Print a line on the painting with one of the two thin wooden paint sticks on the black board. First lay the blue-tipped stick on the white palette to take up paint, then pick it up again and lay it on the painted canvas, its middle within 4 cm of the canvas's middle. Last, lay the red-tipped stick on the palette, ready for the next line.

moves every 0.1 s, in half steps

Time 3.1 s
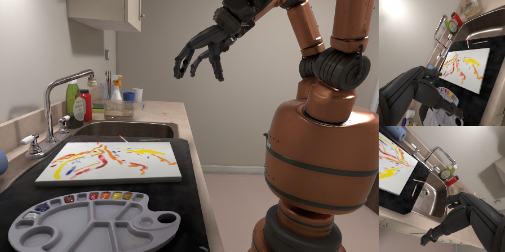C515 R516515491500600499404501528081t513490603i518589604m503590605r489590602e599431519 L508510396501600499596499472081t513510603i518411604m503411605r489410602e595428408

hold
Lm500501500
Li498500500m500516499r500509501
Li496500500m500537488r500536496
Li496500500m501546468r502553473
Lm502534464r502543457
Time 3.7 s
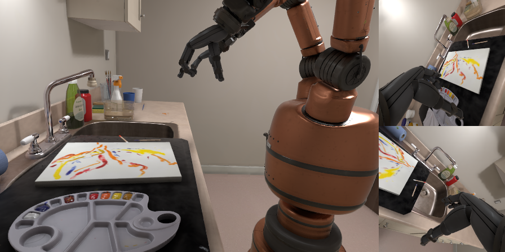C515 R516515491500600499404501528081t513490603i518589604m503590605r489590602e599431519 L508510396501600499596499472064t513510603i514411604m504456583r490458586e595428408

Lm501515474r502519463
hold
Lm500501494r500501494
Lt500499500i499502500r500499496
L497504505500502500500t500492501i499509499
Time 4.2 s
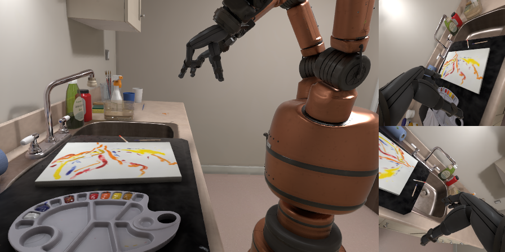C515 R516515491500600499404501528081t513490603i518589604m503590605r489590602e599430519 L508511396501600499596499472058t513509603i513415605m505464563r491467557e595428408

L494510515500504500500t500488496i500512492
L486520531500510500500t500486490i500511489
L480532544500514500500t500488487i500509488
L471542557500518500500t500489490i500510493
L466552570500524500500t500489495i501510497
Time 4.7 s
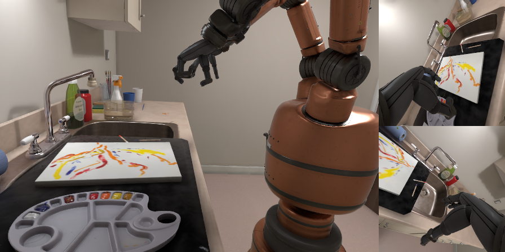C515 R516515491500600499404501528081t513490603i518589604m503590605r489590602e599431519 L502519407501600500592499460027t513489591i513434592m505464563r491466556e588431408

L462558577500526500500t501490498i501510499
L460558581500526500500t501493500i500501500m500500499
L460558581499526502500t501493498i501506497m500500498r500500498
L460558581501526503500t500500499i501505500m500500499r500500499
L460560581502526501500t500501500
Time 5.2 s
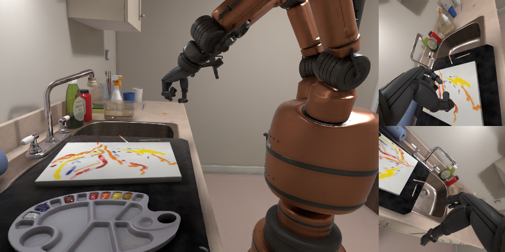C515 R516515491500600499404501528081t513490603i518589604m503590605r489590602e599431519 L491535428500600500579499439013t514480590i515444591m505464562r491466555e571440408

L460560581500528500500t500499501m500500501r500500501
L462558582500528500500
L462558582502526501500t500497499i500504498
L461558579502526501500t501489495i502512494m500500498r500500498
L461558579499526502500t501499500i499500500m500499500r501500500
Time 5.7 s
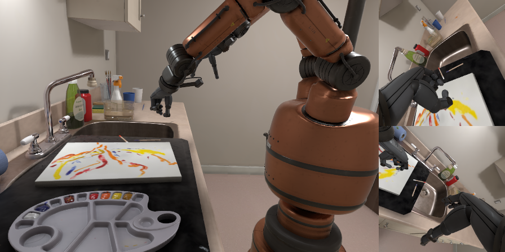C515 R516515491500600499404501528081t513490603i518589604m503590605r489590602e599431519 L480551450501600500561500421003t514473588i516452588m505464561r491466555e553456414

L461558579499526502500i499495502
L460560581502526501500t500504502r500500501
L462560582502526501500
L461558579500526500500
L465552572500524500500
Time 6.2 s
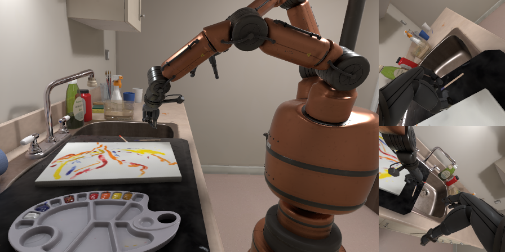C515 R516516491500600499404501528081t513490603i518589604m503590605r489590602e599431519 L469568472501600500539499408010t515476590i514445591m505463562r492466555e539478428

L472542560501520503500
L479532545501514503500
R503498499 L484522530499510502500
L491512518
L496504507500502500500
